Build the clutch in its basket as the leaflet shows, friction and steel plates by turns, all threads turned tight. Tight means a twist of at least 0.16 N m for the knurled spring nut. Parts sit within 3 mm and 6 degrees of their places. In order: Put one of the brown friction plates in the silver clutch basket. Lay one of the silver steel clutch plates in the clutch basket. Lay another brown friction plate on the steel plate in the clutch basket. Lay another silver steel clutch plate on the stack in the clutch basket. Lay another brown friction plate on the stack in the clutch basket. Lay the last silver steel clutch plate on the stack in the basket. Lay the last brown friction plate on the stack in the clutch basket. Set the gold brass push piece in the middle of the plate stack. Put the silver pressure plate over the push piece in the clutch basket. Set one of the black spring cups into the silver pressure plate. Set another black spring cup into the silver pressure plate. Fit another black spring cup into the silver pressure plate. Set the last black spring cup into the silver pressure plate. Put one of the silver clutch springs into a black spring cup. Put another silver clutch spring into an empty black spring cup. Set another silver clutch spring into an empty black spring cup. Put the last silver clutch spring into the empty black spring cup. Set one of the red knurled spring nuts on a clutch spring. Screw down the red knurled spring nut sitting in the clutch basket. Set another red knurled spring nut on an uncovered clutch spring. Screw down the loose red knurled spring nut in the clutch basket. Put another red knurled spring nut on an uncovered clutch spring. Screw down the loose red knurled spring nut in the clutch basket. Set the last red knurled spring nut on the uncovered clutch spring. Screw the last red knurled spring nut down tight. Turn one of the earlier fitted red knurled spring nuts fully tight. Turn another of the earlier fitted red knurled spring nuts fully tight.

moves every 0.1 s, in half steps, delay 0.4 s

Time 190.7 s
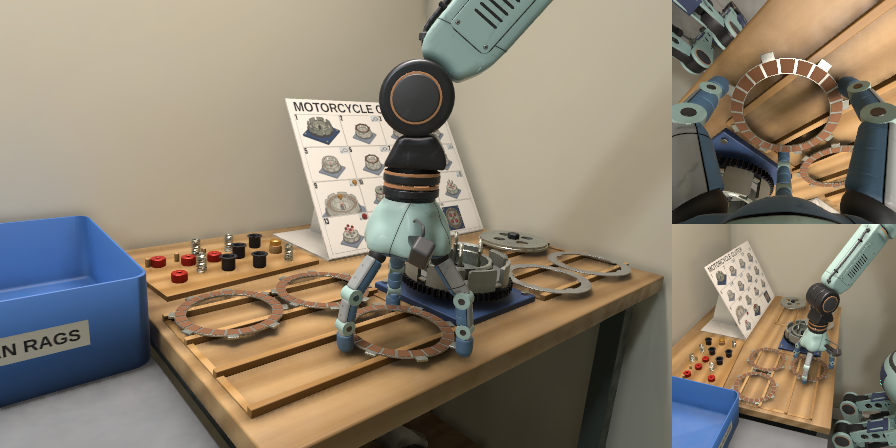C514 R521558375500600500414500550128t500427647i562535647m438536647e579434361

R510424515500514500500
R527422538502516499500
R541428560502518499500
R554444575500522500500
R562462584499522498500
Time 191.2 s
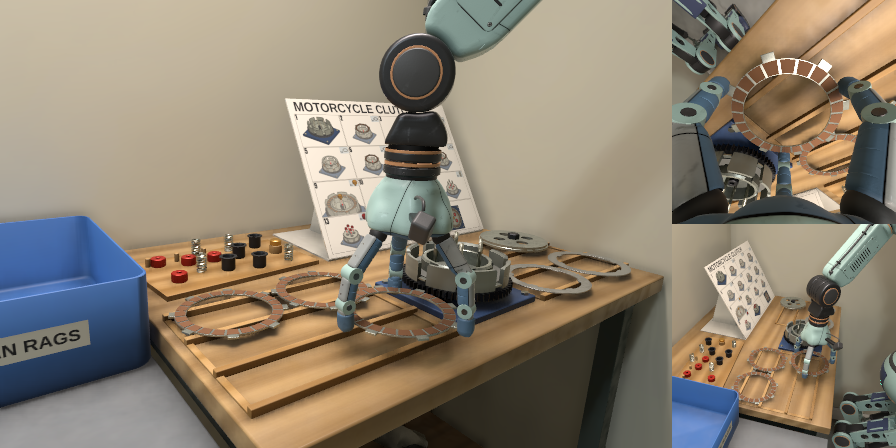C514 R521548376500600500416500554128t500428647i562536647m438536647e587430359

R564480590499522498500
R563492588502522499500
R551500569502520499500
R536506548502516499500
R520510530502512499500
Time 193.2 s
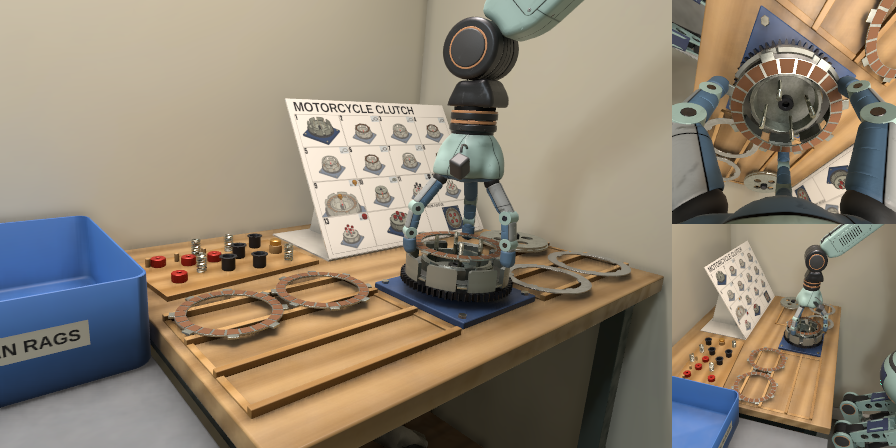C514 R545543409500600500439500579128t500427647i562535647m438535647e597428363

Rt500502500i496498501m504498501
Rt500501500i500500501m500500501
Rt500498500i502501500m498501500
Rt500496500i504502500m496502500
Rt500495500i504502500m496502500
hold
Ri502502500m499501500
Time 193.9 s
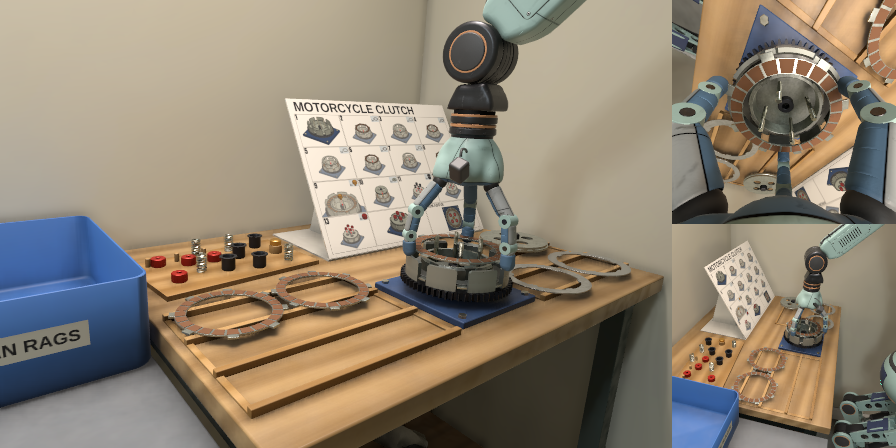C514 R545543409500600500439499579130t500426647i563535647m437536647e597428364

Rm499501500
hold
Ri500501499m499501499
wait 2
R504484502t500505500i496498500m504498500
R514466507499504498500
R535462520499512498500i499499500m502499500
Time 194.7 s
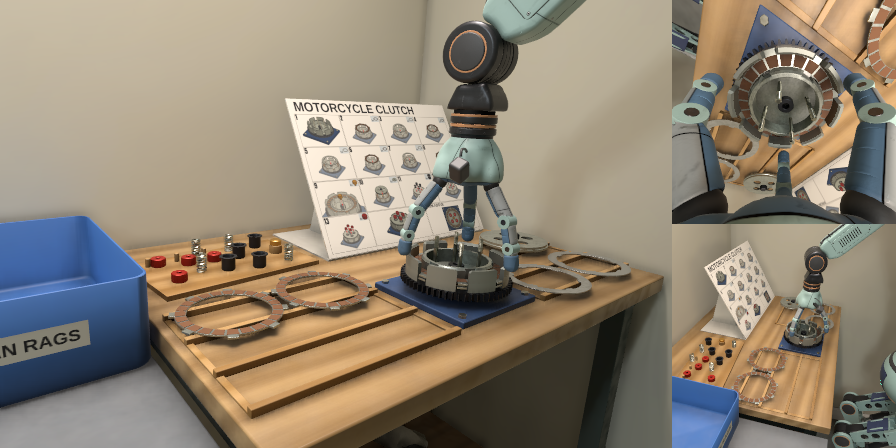C514 R545543409500600500439499579141t500421647i568539647m432539647e597428364

R560466533500518500500t500502500i495497501m505498501
R580478544500524500500i500499500m501500500
R594488551500528500500i495497501m505498501
R598498556502530499500t500499500i501501500m499501500
R597504554502530499500t500499499i501501499m499501499
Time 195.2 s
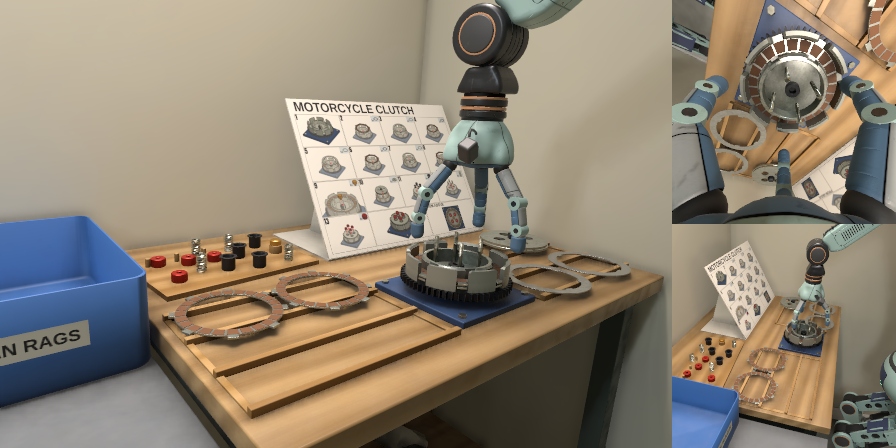C514 R553536413500600500445500584132t500426647i564537647m435537647e602426361

R598510553500532497500
R598514553500532497500
R598518556502532499500m499500500
R598522556502532499500
R598528553500532497500
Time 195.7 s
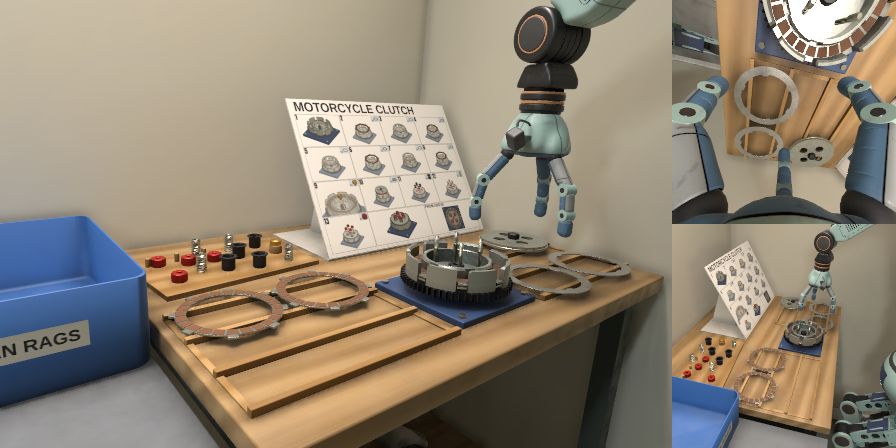C514 R578536427500600500470500595131t500426647i563536647m437537647e606426361

R593534550500530497500
R571532539502528499500
R546528526502524499500
R525522513502518499500
R511516507502510499500
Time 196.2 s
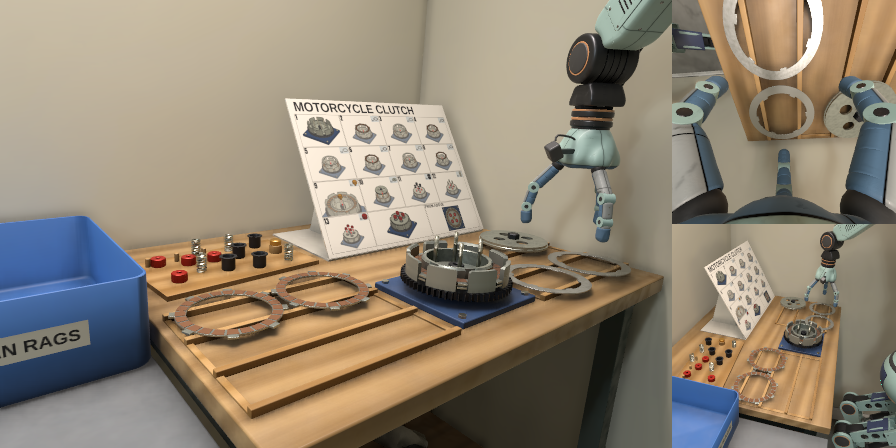C514 R604542441500600499499501600132t500426646i564537646m436537647e609429372

R503508503
R500504500500502500500
hold
R500500500
R500502500
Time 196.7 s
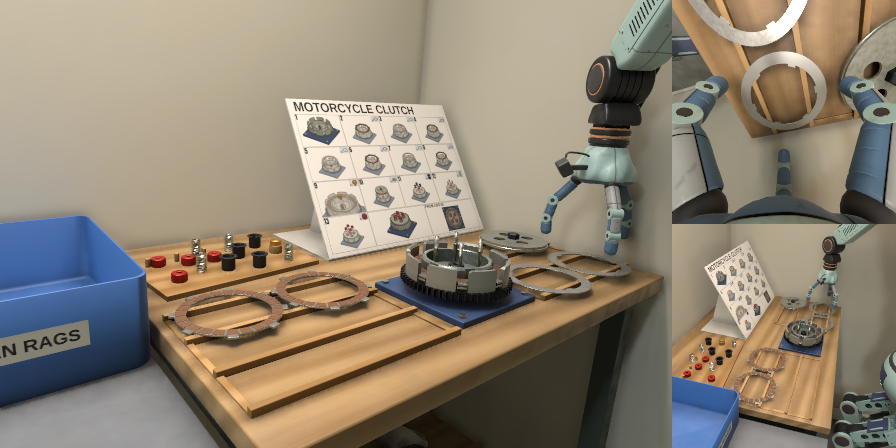C514 R611547445500600500513500599132t500426646i564537646m436537647e610432377

R500514500
R500530500
R498542501
R500544500502498499500
R500534500
R500520500500500500500
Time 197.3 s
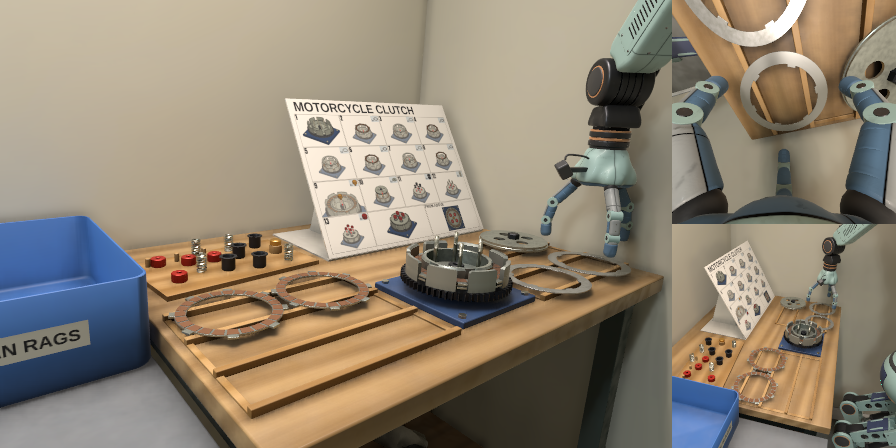C514 R611549445500600500514500599132t500426646i564537646m436537647e610433379

R500510500
hold
hold
Rt500506500i495497500m505497500
Rm509495500
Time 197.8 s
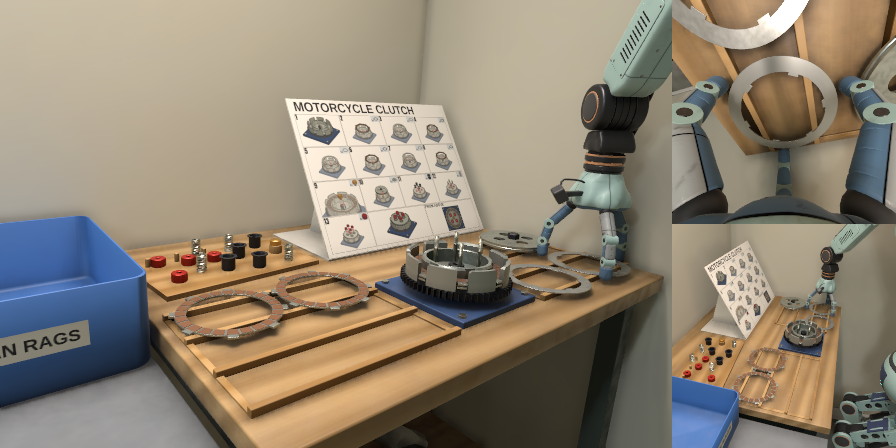C514 R611558445500600500513500599132t500426646i564537646m436537647e610435384

Ri495497500m504498500
Rt500500501i497499501
Rt500504502i492496502m505497502
Rt500505502i491495502m508495502
Rt500507501m509495502
Ri492495501
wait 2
R496482498m509495502
R489464493500498500500
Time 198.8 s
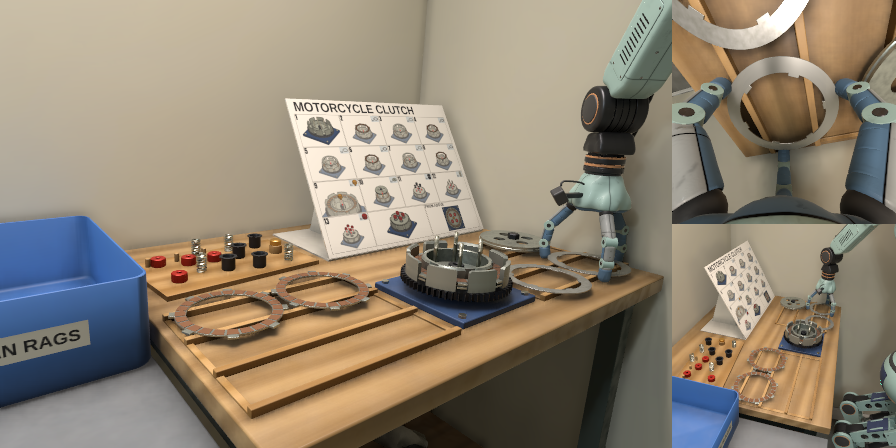C514 R611558445500600500513500599123t500430647i559534647m439535647e610435384

R469452482500494500500
R447450472500488500500
R425452462500484500500
R413458454498484501500
R406462449498482501500
R403466449498482501500
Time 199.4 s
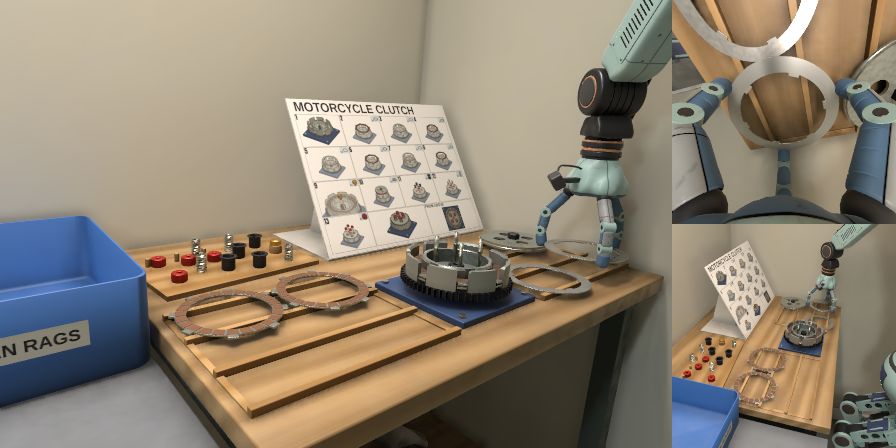C514 R604549442501600501509499600123t500430647i559534647m439535647e608431376

R403472449498482501500
R400476448498480501500
R400480448498480501500
R402482447498480501500
R402484447498480501500m508494501
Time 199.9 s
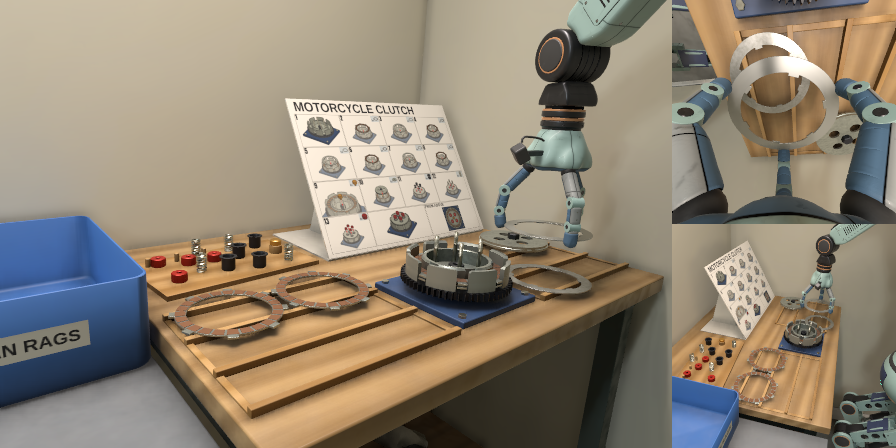C514 R580539429501600500492500600123t500430647i560534647m439535647e605426363

R403486449498482501500
R421492460498484501500
R446498470498486501500
R467502483498490501500
R481504490498494501500
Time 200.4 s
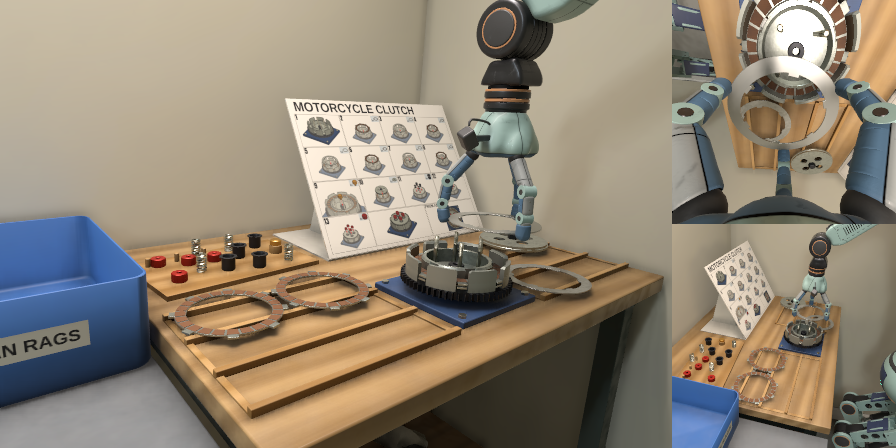C514 R553534414501600500474500597123t500430647i559534647m439534647e602426360

hold
R497502500501498502500
hold
hold
R501510502
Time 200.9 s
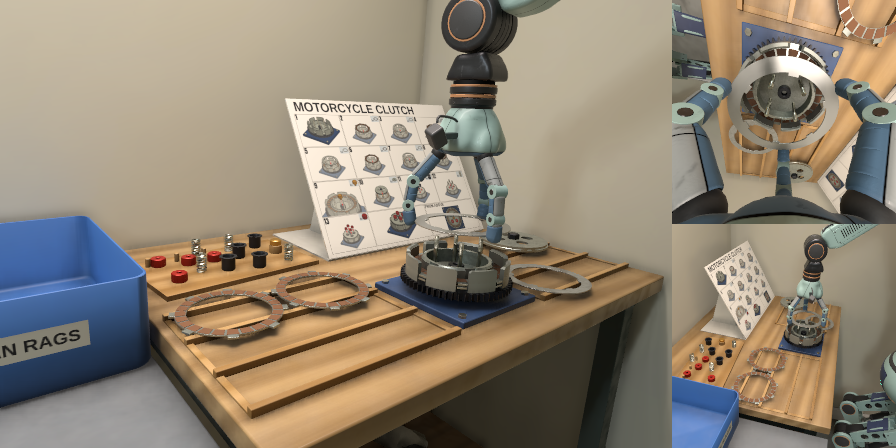C514 R545534410501600500466501594123t500429647i559534647m439534647e599427361

R501520502
R501530502
R500534500
R500528500
R500518500
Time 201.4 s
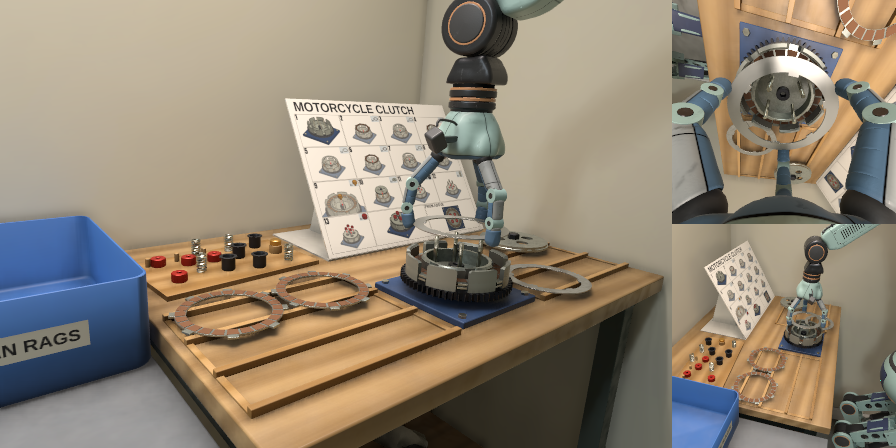C514 R545537410500600500466500594123t500429647i559534647m439534647e598427362

R502510499
R502506499
R500502500t500506501i492494502m509496502
hold
hold
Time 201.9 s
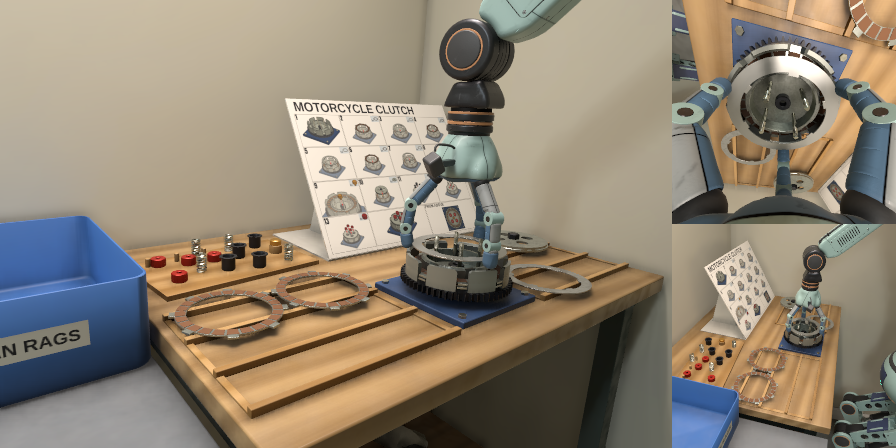C514 R545543410500600500466500594123t500429647i559534647m439534647e596429364

hold
Rt500503501i496497501m504497501
Rt500501500i499500500m499500500
Rt500498500i502501500m498501500
Rt500496500i504502500m496502500
Rt500495500i505503500m496503500
Ri504503500m497502500
Rt500499500
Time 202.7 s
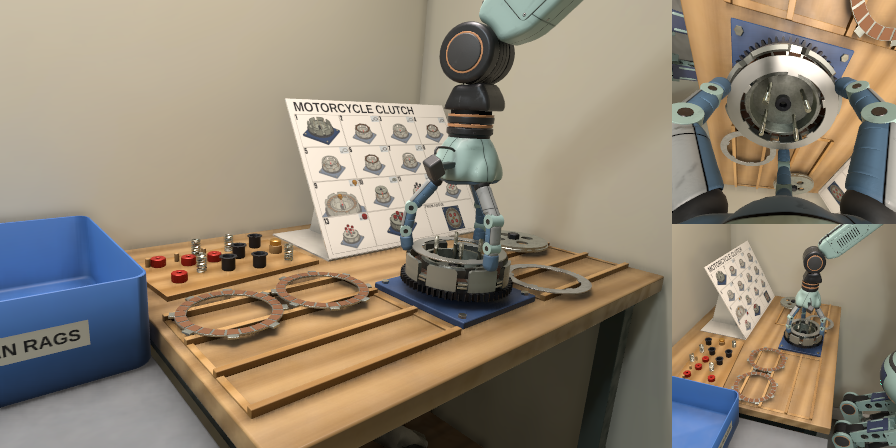C514 R545543410500600500466500594125t500429647i560534647m439535647e596429364

hold
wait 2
R490490498t500494500i505503500m495503500
R479480497497500500500
R455482494
R434490491500502500500
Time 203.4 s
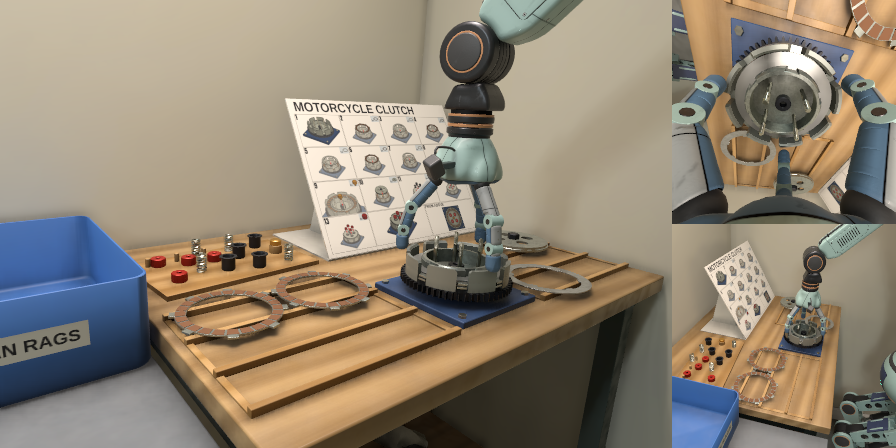C514 R545543410500600500466500594136t500424647i566538647m434538647e596429364

R416496488500504500500
R405500487500506500500
R403506485
R403510485501504502500
R402516487500506503500
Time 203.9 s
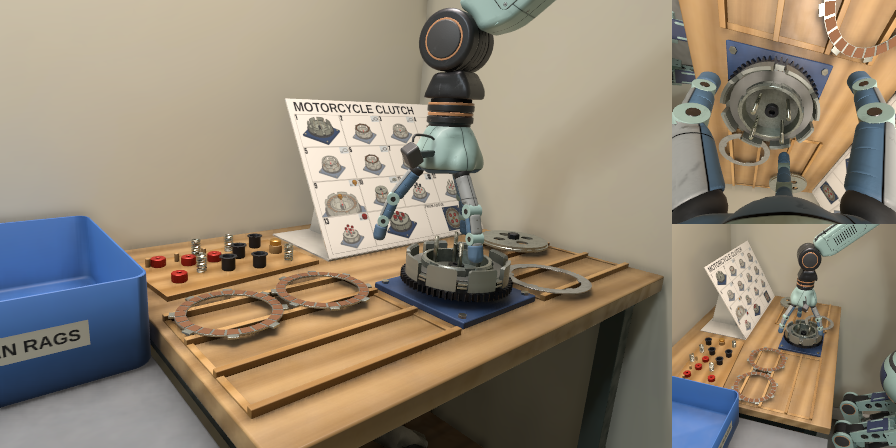C514 R533540408501600500467501594142t500418647i571541647m429541647e590431366

R406522486
R430524489500504500500
R457524492501504502500
R479520497
R492514499
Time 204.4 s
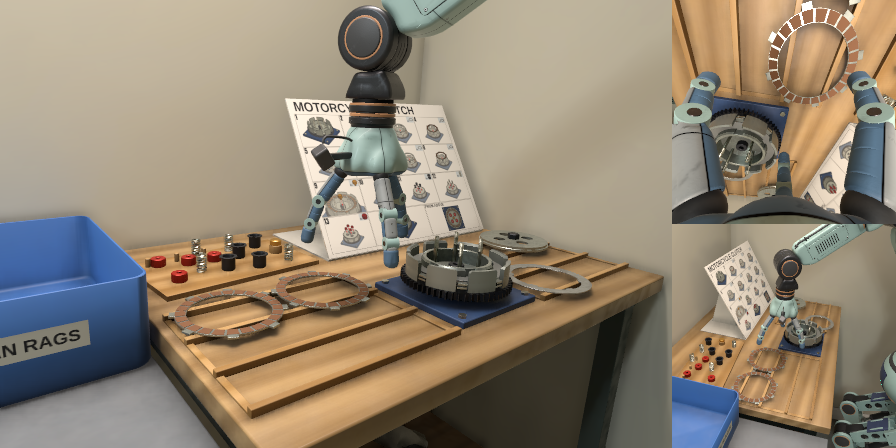C514 R507542405501600499472501596142t500418647i571541647m429541647e573441370

R497508500
R497502500500502500500
R500500500
hold
R501502502
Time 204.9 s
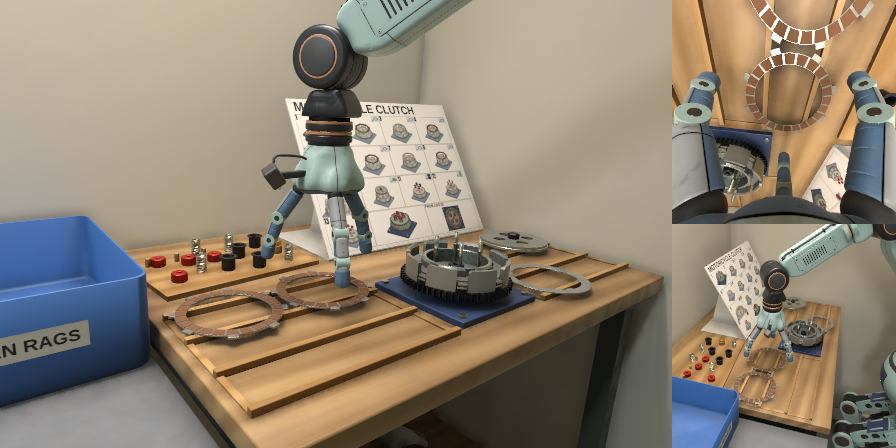C514 R498547403500600500473500596142t500418647i571541647m429541647e567445371

R500514503
R498528504
R500540503
R501544502
R500534500
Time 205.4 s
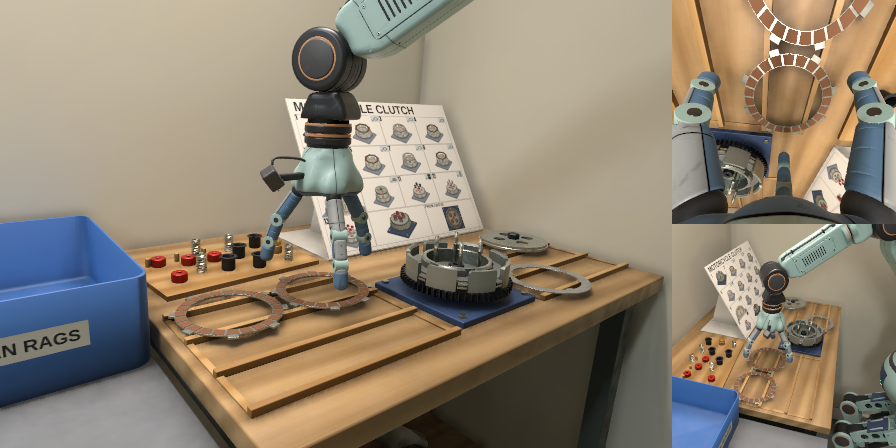C514 R498548404500600500474500597142t500418647i571541647m429541647e567446371

R500520500
R500508500
hold
R500500500
hold
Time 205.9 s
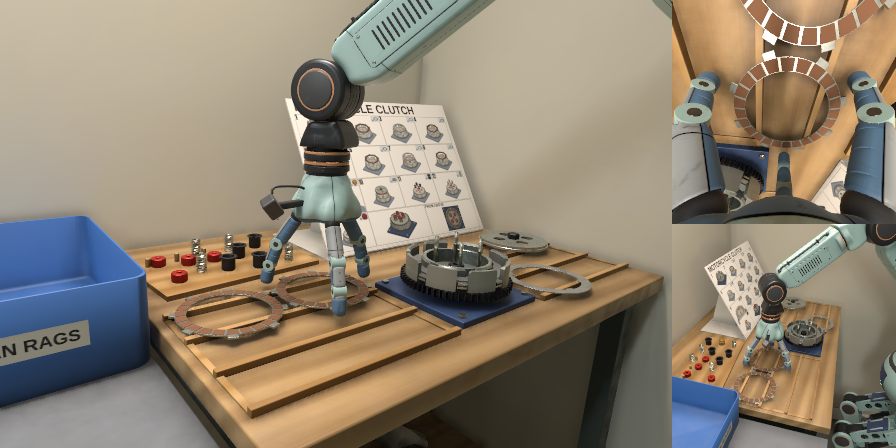C514 R498557404500600500474500597142t500418647i571541647m429541647e564449373

hold
Rt500512500i489495500m510494500
hold
Rt500511499i491495499m509495499
Rt500505500i498499500m499501500
Rt500499502i497497502m504498502
Rt500500502i493495503m508495503
hold
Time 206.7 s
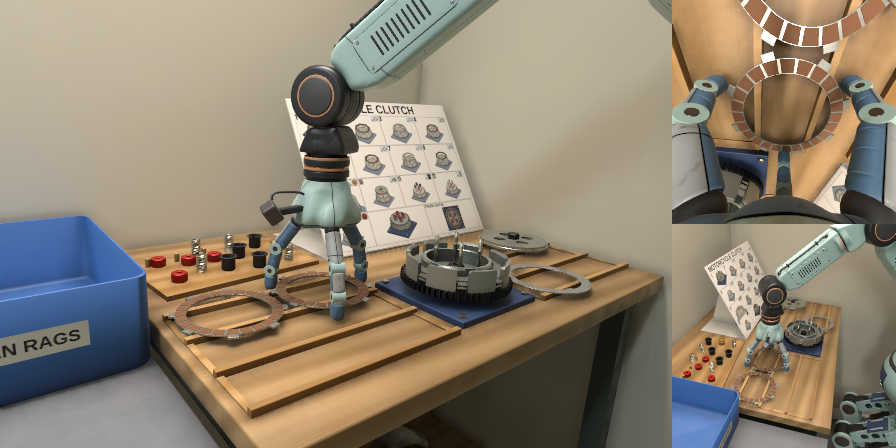C514 R498558404500600500474500597129t500428647i562537647m437536647e564449373

Rt500505500i492496501m509495501
Ri493498501m508496501
Rt500506501
Ri493497501
R502490499t500505501
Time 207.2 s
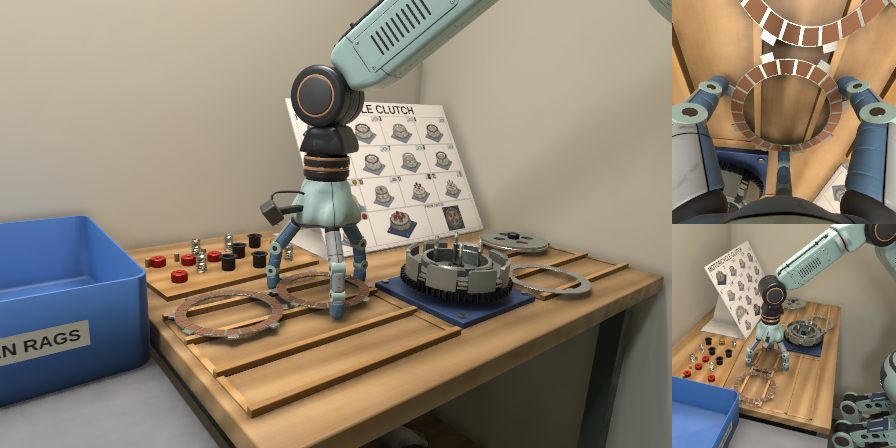C514 R498558404500600500474500597128t500427647i562535647m437536647e564449373

R503472500501498502500
R513452502501494502500
R530436504500490500500
R555430506500486500500
R579434509500482500500
R596444510500478500500
R605456512499478498500
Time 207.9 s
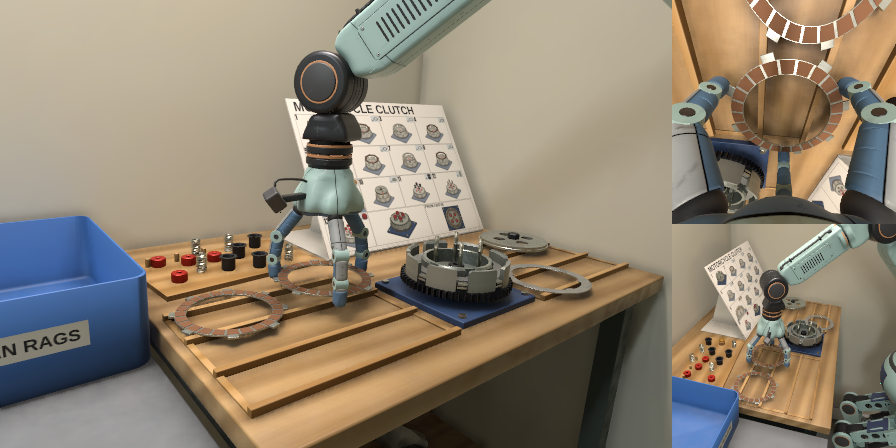C514 R500550404500600500471499596128t500427647i562535647m437536647e569444371

R611468513499478498500
R611480513499480498500
R598488510500480497500
R576496509500480497500
R549502505500484497500
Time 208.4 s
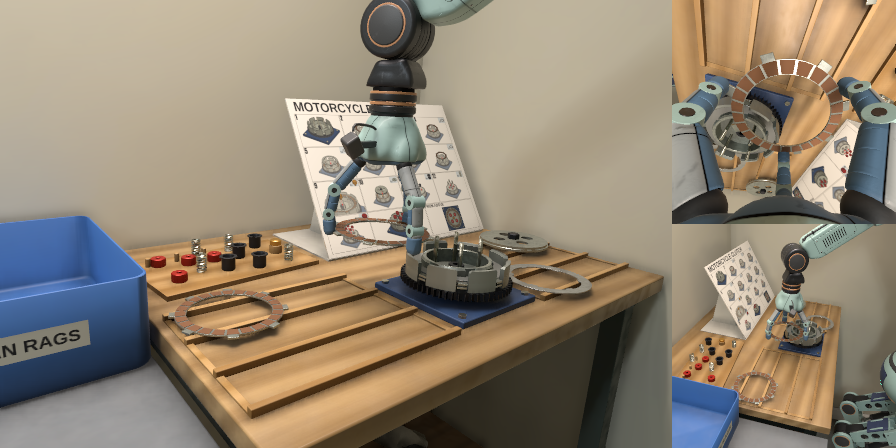C514 R524536407499600500454499589128t500427647i562535647m437536647e590431365

R530506504499490498500
R514506501
R506504500502498499500t500504501m508495502
R500500500
hold
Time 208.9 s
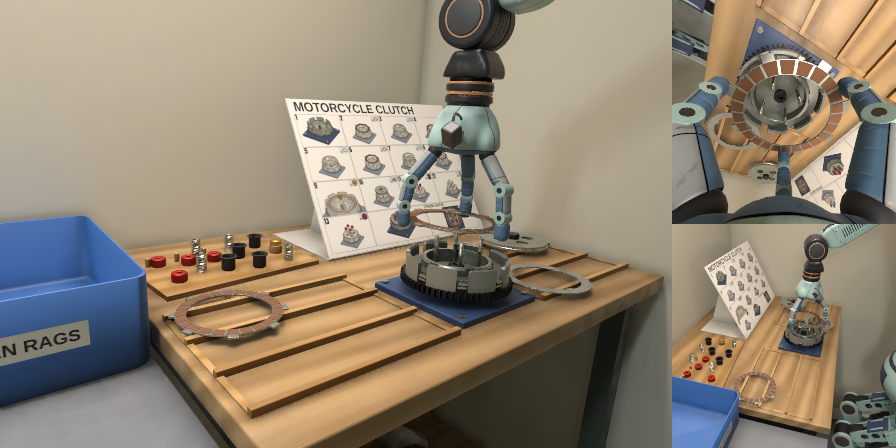C514 R544534409499600500440500580128t500427647i562535647m437536647e600426360

hold
R498510501
R498522501
R498532501
R500534500
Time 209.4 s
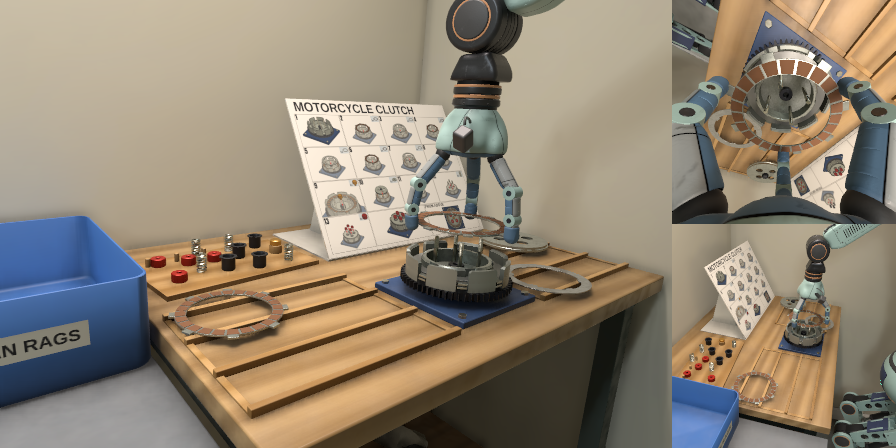C514 R545534409500600501439500579128t500427647i562535647m437535647e600426360

R502528499
R500518500
R500512500
hold
R500502500
